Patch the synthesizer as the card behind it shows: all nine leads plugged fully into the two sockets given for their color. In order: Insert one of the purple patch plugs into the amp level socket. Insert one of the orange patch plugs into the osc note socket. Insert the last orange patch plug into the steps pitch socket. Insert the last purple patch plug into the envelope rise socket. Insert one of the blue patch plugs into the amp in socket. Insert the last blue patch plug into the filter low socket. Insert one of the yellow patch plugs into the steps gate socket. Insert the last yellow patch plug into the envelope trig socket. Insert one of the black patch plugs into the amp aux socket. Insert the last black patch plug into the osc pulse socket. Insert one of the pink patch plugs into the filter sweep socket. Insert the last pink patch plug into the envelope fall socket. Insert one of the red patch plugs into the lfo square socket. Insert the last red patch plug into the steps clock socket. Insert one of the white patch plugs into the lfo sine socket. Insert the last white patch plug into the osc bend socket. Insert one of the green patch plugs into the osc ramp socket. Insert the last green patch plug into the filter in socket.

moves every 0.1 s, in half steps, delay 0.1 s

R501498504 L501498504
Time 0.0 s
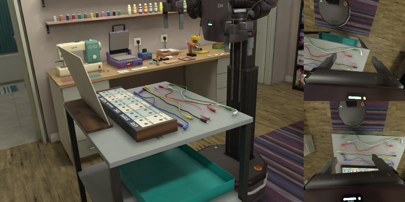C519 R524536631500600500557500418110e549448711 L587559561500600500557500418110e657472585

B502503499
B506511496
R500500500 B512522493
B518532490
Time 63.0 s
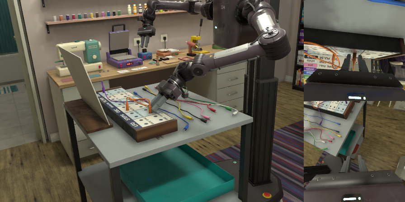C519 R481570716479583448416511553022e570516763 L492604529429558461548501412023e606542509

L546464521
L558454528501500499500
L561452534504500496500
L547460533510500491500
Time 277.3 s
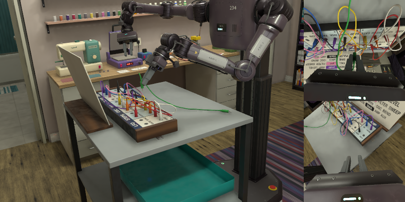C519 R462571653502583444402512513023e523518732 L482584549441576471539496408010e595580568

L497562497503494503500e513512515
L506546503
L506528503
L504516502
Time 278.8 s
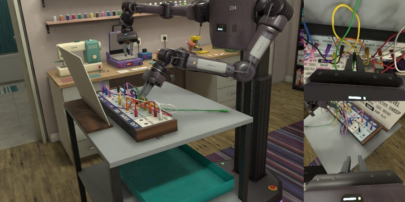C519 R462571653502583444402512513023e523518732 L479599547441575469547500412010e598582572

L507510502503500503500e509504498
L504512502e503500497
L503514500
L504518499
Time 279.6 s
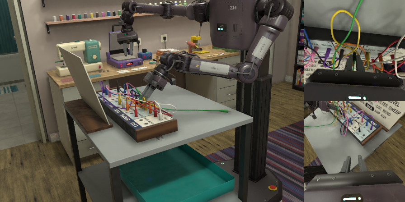C519 R462570653502583444402511513023e523518732 L480602548439574470546502411010e601584572

L507534499503500492500
L507540499
L508544500
L508544500505500490500
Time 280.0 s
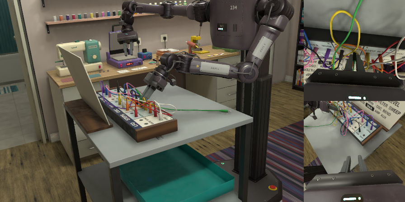C519 R462570653502583444402511513023e523518732 L480603548439573470546502411010e601584572

L510544499505500487500
L511548501
hold
hold
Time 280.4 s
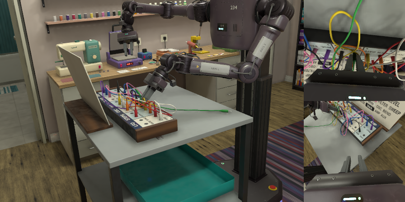C519 R462570653502583444402511513023e523518732 L480604548439573469547502412010e601584572

L510542499506500489500
L508534500505500490500
L507526499505500493500
L507518499503500494500
L504512499
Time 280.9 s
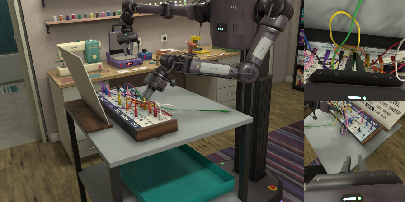C519 R462571653502583444402512513023e523518732 L480604548439574470547502412010e601584572

L504506499503500497500
hold
L504504499
hold
hold
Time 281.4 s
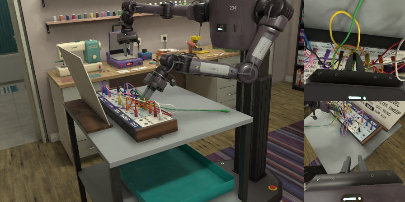C519 R462570653502583444402512513023e523518732 L480604548440574470547503412010e601584572

R510500491500496500497 L504504499500500500512
R522504477500490500500
R545510451503480500500
R560514435503474500500
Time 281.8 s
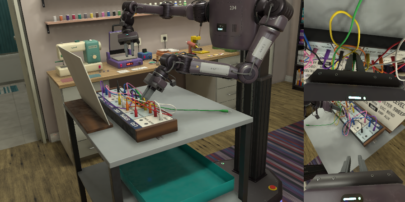C519 R467572648507583445401512505021e521518731 L480604548440574470547502412021e601584572

R542508457501482501500 Le500496479
R516502485 Le503494459
Le504492453
Le501488456
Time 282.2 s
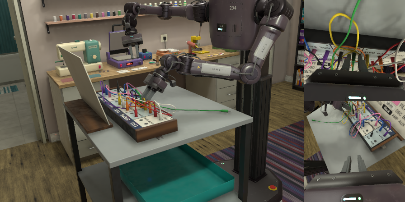C519 R472573642511584447401511497020e519518729 L480604548440574470547502412022e602584567

Le498484459
R503498500 Le496482460
Le493480460
Le490478463
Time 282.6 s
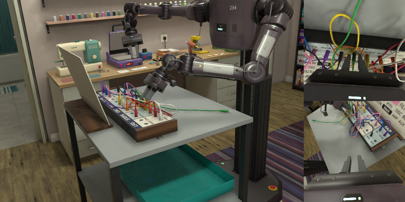C519 R471573642511584446401511497020e520518729 L480605548440574470547502412022e603581557

L503498500e489476464
Le486472464
Le483468464
Le482464465
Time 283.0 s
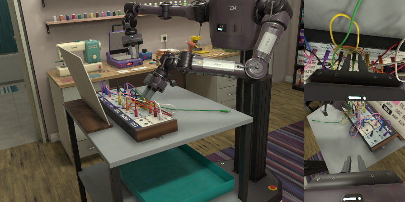C519 R472573642511584446401511497020e520519729 L480604548440574470547502412022e602576548

L503498500e480460467
L501498501e479456468
Le477452469
Le476448471
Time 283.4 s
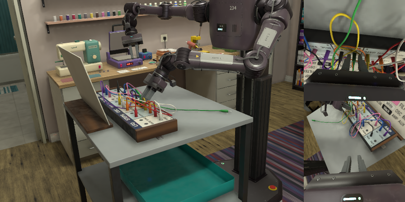C519 R471573642511584446401511497020e520518729 L480604548440574470547502412022e598564538

Le474444472
Le474442475
Le474440480
L503498500e474436483
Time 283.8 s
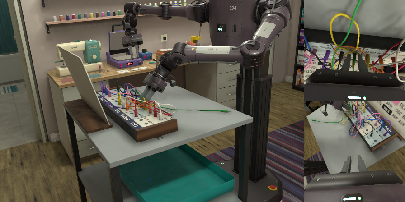C519 R471573642511584446401511497020e520519729 L480605548440574470547502412022e593552532

Le474434489
R525504474500492500500 L507494502e480450493
R564516428500474500500 L513486505e492476497
R593522397499462499500e453508454 L525472510e503490492
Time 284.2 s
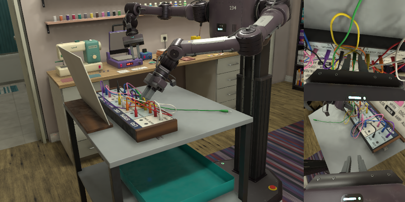C519 R475574638514584447401511492020e519519729 L481604548440574470547502412022e590542530

R600524387499460499500 L540452517e512492486
R599522389497462500500 L557432524499504499500e515488484
R601526392494460497500 L569418529493512495500e514472479
R600524393492460497500 L580416519482530489500e521456473
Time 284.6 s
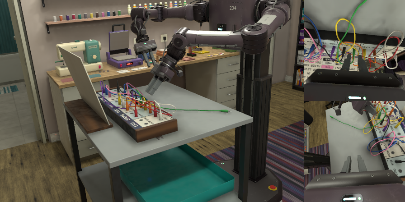C519 R497580613530583453408512462020e508520717 L491592552440574471544501410022e593539526

R599524391492462497500 L590424504470552482500e541456462
R599524389492462497500 L599440481459570475500e567464452
R600522387489462497500 L603458455450582472500
R600524390487462495500 L601474438447588475500
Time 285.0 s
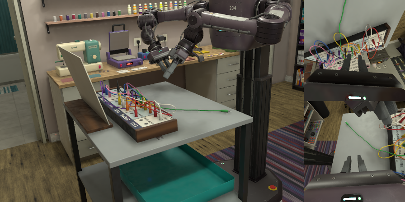C519 R518586589546579459424511436020e497524695 L510578551440577478502473404022e603531517

R596524394487464495500 L595484432450590478500
R593526400487466495500 L591490431450590481500
R591530407485468495500 L587492432451588485500
R585538418485470495500 L585494433453586486500
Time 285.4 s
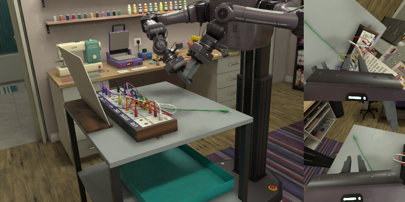C519 R540592565560573467446507416020e494530667 L531575536441580488439446442022e632526509

R575544431487474495500 L584492432452586489500
R563548445489480494500 L584492432452588492500
R548546464492488497500 L584494435454588494500
R536542480496494498500 L584492435452588495500
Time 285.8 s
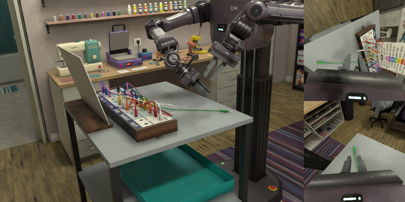C519 R556602551569568473462501407020e501536645 L550573520442582498419443512022e661522512

R522530491497498500500 L582492436453588499500
R510516499 L581492434455588501500
R503506500 L581494434455588504500
R501502501 L582494436456588505500
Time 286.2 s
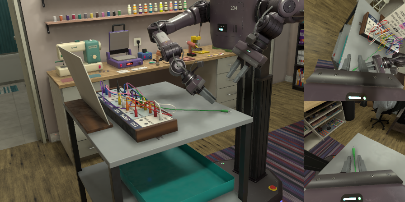C519 R560608548569567473464500407020e504540640 L568572505444583507449459576022e678519520

L579494439460580507500
L572492443464570508500
L563494451474552507500
L550496463484530504500
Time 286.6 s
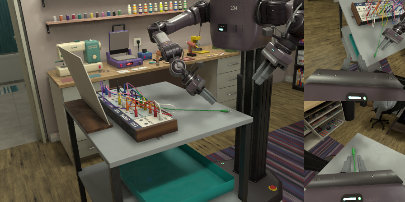C519 R560608548569567473464500407020e504540640 L585571491446583515502484599022e684518524

L535496476493514501500
L520496487
L509498495
L503498500499500499500
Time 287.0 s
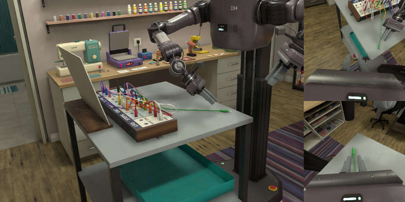C519 R560608548569567473464500407020e504540640 L592570485446583517512488599022e685517525

hold
hold
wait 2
R500498506 L498498507
R498498507 L497498508
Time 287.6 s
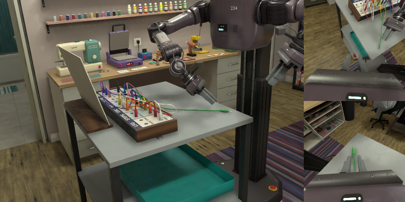C519 R560608548569567473464500407020e504540640 L592570485447583516512488599022e685517525

hold
hold
R500500503
hold
R507502502
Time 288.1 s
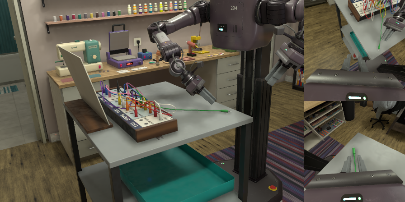C519 R560608549569567473464500407020e504540641 L592570486447583516512488599022e685517525

R517504498
R527512494500498500500
R536522489
R539528489500498500500
